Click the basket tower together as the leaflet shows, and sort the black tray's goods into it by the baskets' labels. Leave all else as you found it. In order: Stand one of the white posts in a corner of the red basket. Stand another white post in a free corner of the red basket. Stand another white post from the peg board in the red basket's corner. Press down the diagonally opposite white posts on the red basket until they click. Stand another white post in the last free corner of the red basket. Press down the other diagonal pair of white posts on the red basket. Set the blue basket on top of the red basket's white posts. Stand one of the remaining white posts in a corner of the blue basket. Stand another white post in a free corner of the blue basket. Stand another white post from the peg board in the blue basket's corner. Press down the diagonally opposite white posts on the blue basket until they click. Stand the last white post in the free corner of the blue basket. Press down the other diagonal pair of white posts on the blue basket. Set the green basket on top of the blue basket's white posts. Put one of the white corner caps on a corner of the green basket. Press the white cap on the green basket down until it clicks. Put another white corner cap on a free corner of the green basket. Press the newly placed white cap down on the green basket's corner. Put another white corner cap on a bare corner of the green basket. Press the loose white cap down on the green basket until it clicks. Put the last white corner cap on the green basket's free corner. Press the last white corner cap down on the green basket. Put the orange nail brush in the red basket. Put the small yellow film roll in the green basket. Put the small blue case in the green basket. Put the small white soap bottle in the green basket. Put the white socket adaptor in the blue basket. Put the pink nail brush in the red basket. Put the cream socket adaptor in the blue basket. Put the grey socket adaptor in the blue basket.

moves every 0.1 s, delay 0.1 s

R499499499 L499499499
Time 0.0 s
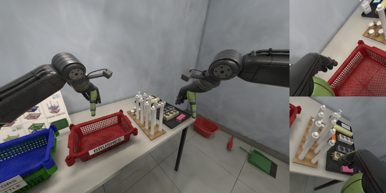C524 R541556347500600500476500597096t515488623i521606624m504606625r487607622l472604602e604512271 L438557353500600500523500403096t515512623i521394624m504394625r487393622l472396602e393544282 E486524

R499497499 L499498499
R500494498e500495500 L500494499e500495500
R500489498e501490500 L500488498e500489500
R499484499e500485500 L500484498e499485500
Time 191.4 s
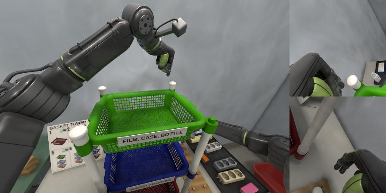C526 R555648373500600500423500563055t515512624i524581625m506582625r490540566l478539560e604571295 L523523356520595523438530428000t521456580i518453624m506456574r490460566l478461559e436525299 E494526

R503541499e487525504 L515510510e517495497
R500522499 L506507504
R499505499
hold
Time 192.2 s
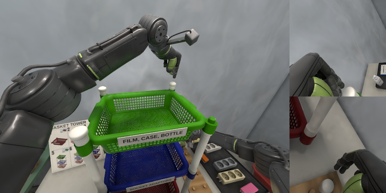C526 R557663373500600500423500563055t515512624i524581625m506582625r490540566l478539560e599581296 L529527360519595524439531427000t521456580i518453624m506456574r490460566l478461559e444522297 E494526

L497499498
L497499498
hold
hold
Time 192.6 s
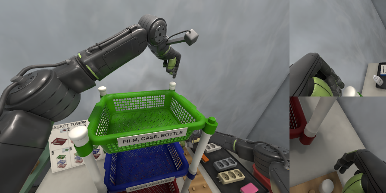C526 R557663373500600500423500563055t515512624i524581625m506582625r490540566l478539560e599581296 L529527360519595524439531427000t521456580i518453624m506456574r490460566l478461559e444522297 E494526

hold
R501507498t500505500i500495500m500495500 L497504497
R502516497 L495508497e492501500
R500521497t500505500i500495500m500495500 L496509498e493499499
R499519498t500504500i500495500m500495500 L498508498e496499499
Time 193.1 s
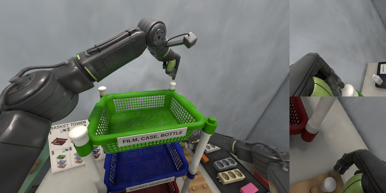C526 R557667373500600500423500563048t515515624i524578625m506578625r490540566l478539560e598583296 L528529360519595524439531427000t521456580i518453624m506456574r490460566l478461559e442522297 E494526

R499511498t500504500i500495500m500495500 L498508497
R499503499i500496500m500495500 L498509497
Rt500504500i500496500m500495500 L498512497
Ri500496500m500495500 L498516498
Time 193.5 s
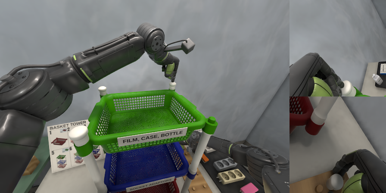C526 R557673373500600500423500563038t515520624i523572625m506572625r490540566l478539560e596587297 L528531360520595525440532427000t521456580i517452625m506456574r490460566l478461559e439522297 E494526

Rt500504500i500496500m500495500 L497519499i500501500
R499499500500500501500t500504500i500496500m500495500 L498521500
Ri500496500m500495500 L500522501i500505499
R500500500t499499500i500496500m500500499 Li501509498
